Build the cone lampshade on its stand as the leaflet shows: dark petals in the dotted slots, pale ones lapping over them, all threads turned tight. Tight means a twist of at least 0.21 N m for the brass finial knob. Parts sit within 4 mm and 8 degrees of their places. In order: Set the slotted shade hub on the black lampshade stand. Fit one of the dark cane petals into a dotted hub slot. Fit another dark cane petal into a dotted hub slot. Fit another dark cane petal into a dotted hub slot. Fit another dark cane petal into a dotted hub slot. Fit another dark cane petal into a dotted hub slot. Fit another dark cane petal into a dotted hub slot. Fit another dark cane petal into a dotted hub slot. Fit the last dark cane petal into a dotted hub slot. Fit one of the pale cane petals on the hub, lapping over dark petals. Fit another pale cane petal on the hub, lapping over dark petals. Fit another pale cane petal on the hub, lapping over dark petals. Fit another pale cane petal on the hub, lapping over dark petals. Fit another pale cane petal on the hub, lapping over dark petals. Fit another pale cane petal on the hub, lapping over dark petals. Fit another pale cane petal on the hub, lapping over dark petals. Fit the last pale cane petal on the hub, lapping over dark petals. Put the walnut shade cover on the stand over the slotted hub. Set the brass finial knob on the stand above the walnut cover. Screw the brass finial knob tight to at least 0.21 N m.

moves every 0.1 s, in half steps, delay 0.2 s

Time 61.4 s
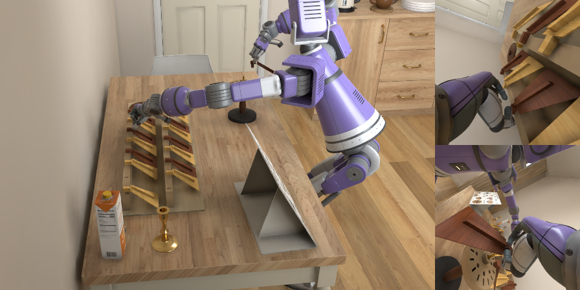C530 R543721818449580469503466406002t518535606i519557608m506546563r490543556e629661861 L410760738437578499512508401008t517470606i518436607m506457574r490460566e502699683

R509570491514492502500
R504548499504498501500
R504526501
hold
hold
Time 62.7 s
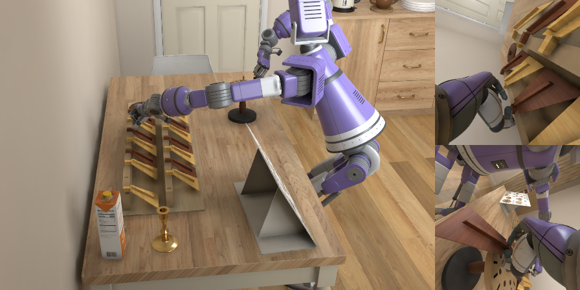C530 R546738814450585482514487402002t518535606i519557608m506546563r490543556e623660861 L410760738437578499512508401008t517470606i518436607m506457574r490460566e502700684

R500512500 L482520501502502500500t500498500i500502500
R502512500 L488514502t500496500i500505500
R500510500 L494510501500500500500t500496500
Lt500497500i500505500
Lt500503500i500505500
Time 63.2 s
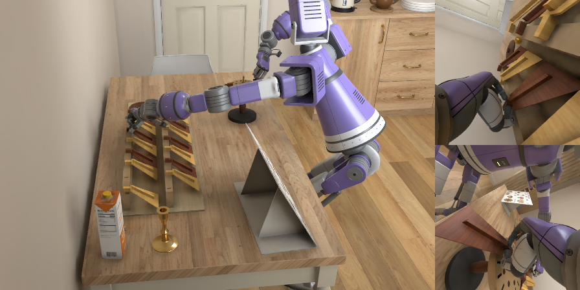C530 R546741814451586484513489401002t518535606i519557608m506546563r490543556e621660862 L405766738437578500511509401004t517467607i518439608m506457574r490460566e501706691

L500500500t500502500i500501500
Lt501494497i501505497m500500498r500500499
Lt502486493i503511493m500500497r500500497
Lt502483490i503515490m500500497
R502502500500500502500 Lm500500497r500500497
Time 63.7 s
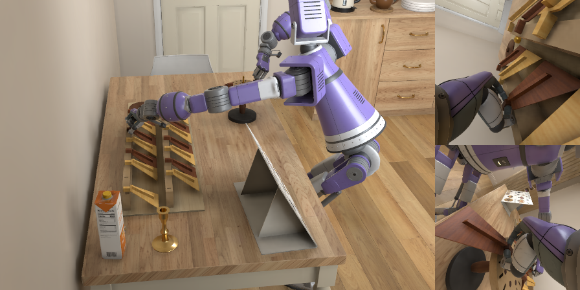C530 R546742814451586484513489401002t518535606i519557608m506546563r490543556e621660862 L405766738437578500511509401002t518466606i519443607m506457573r490460565e501707691

R502508500499500508500 Lt502482490i500517489m500500497r500500497
R502512502499500508500 Lm500500497r500500497
R500514502 Lm500500497r500500497
R500510500 Lm500500497r500500497
hold
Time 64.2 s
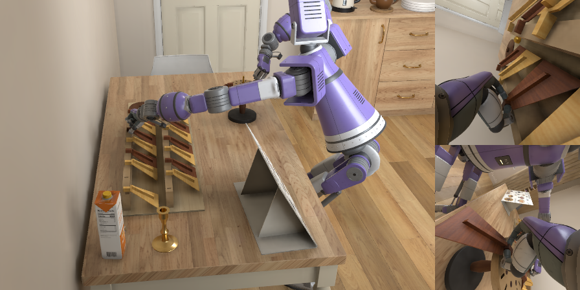C530 R546743814448584483513489402002t518535606i519557608m506546563r490543556e622663863 L405766738437578500511509401001t517466607i519443608m506457568r490460560e501707691

Lt503482489m500500497r500499498
hold
hold
Rt501510495i501491495 L500490502499500504500m500499499r499499499
R500500500t501500500i500499500 L502480502499500508500
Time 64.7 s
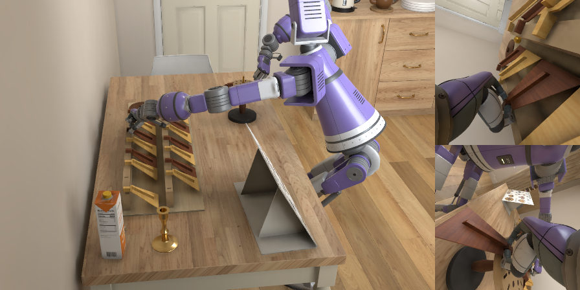C530 R546744814448584484513489401002t518535606i519557608m506546563r490543556e622663863 L405766738437578500511509401001t517466607i518443608m506456564r490459557e501706691

Rt500499500i500501500 L502474500500500512500
Rt500498500i500502500 L502476502498500514500m500499499r500499499
Rt500497500i500502499 L502480502498500514500
Rt500497501i500503500 L498484500500500514500
R500498500t499496500i499506500m500499504r500499504 L479482495499500508500
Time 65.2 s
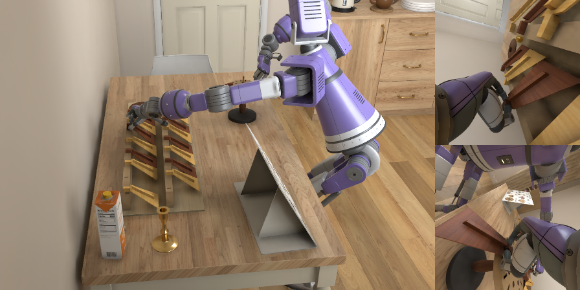C530 R546744814448584484513489401005t518532607i519559608m506546563r490543556e622663863 L405760738429571499510508401002t518466607i518443608m506455563r490457555e502702684

R502494500t500498500i499505500m500498507r500498506 L463476495500500500500
R506488503m500498507r500497507 L465466497501500490500
R511476505m500500506r500499505 L480454499502500486500
R507446507m500500505r500500504 L504432499500504488500
R496422513500504500500 L524416501499508492500
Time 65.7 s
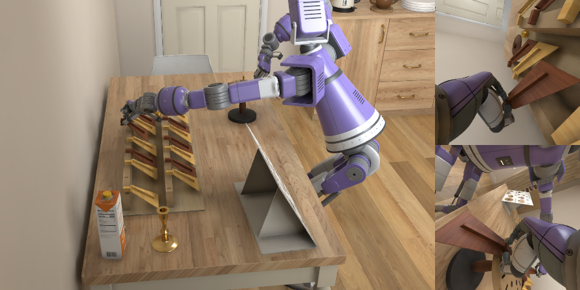C530 R547741815448584484513489401010t518529607i518565608m506543571r490540563e625662862 L399752737431572499510509401002t518466607i518443608m506455562r490457555e500701692

R464422533500514502500 L553412501499516490500
R435440555500524502500t500501499i500499499 L577414505498522486500
R417474572501530504500i500499500 L590418506496526484500
R408504581501534504500 L594416505494528483500
R405516586503536504500 L595416503494530483500
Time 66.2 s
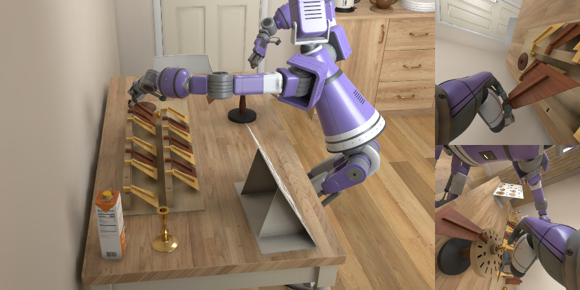C530 R535725826444583492498489401009t518529606i518564608m506543574r490540566e625655859 L414729739439579508495506400002t518466607i518443608m506455562r490457555e505684677

R405514588503538506500 L595418501494530483500
R407510588503538506500 L595420499494528483500
R409512589503536506500 L594418497492528485500
R412522591505536505500 L592418497492530485500
R414538591505536503500 L588422496492528485500e511482490
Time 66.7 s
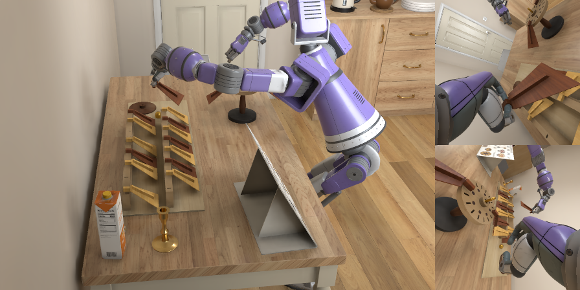C530 R510728850443581512466490407009t518530606i518564608m506543574r490540566e609659860 L440707739454587516470502405002t518466607i518443608m506455562r490457555e512674667

R419554586505534503500 L574440496492524487500e503496495
R424566581505532503500 L554462497493518491500e498504500
R432576578505532503500 L530482500495510495500
R437580571505528503500 L510494501
R451572557505522503500
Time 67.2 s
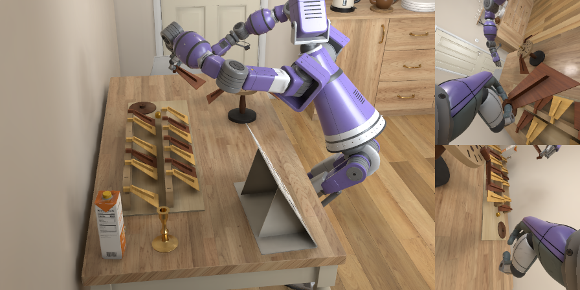C530 R489742874448579532439491421009t518530606i518564608m506543574r490540566e590673859 L458694738465592518453499411002t519466607i518443608m506455562r490457555e513672665

R467558539502516502500
R485534520
R497514506502504502500
hold
hold
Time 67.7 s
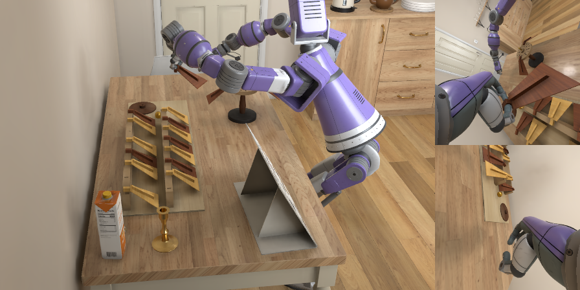C530 R481754883451578539430492429009t518530606i518564608m506543574r490540566e581685857 L458694738465592518453500412002t519466607i518443608m506455562r490457555e513672666

hold
B500501505
B500503515
B501506526
B501508535
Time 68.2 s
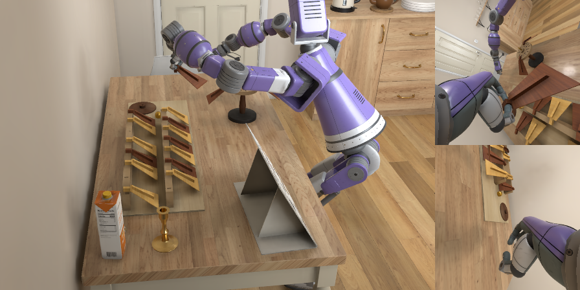C530 R479754880450578538431492428009t518530606i518564608m506543574r490540566e578685856 L458694735465592517455500411002t519466607i518443608m506455562r490457555e514672663

R498500498 B501510545
B501512553
B501514560
B501515566
Lt501482489i504517488 B501516572
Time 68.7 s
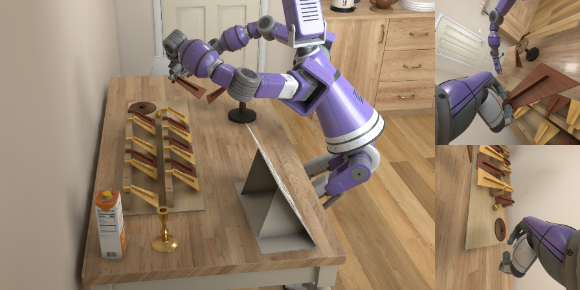C530 R456754853445578530443492418009t518530606i518564608m506543574r490540566e561685846 L458694706463592512469500405002t519466607i518443608m506455562r490457555e523672647

B501517576
B501517579
B501517579
B501517578
B501517577
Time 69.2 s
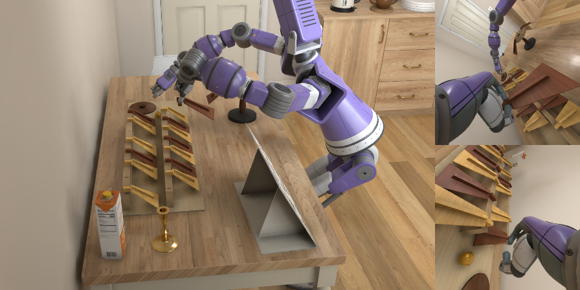C530 R424754788438578512471492405009t518530606i518564608m506543574r490540566e524685812 L472694649461592500500500400002t518466607i518443608m506455562r490457555e554672611

B501517576
B501516570
B500515565
B500513557
B501511551
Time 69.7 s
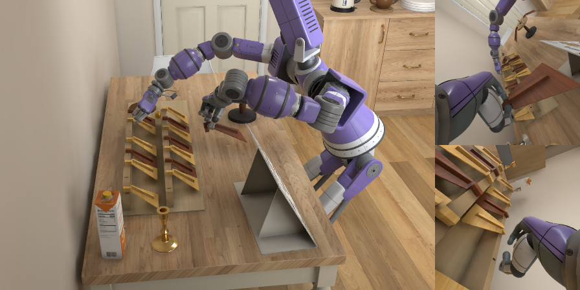C530 R414754726437578495498492400009t518530606i518564608m506543574r490540566e504685776 L497694605462592489527500404002t518466607i518443608m506455562r490457555e587672591

B501509541
B501507531
B501505522
B500502511
hold
